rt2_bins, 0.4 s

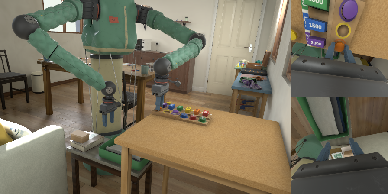R 567 -224 641, 0 0 -100, 56 -83 0, 60. L 816 -35 798, 0 0 -100, 57 -82 0, 29. Base. Camera 1693 -609 1151, -84 47 -28, 47 88 5

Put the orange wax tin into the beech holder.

0 128 128 128 128 128 128 117 128 128 126 128 128 128 153 128 128 128
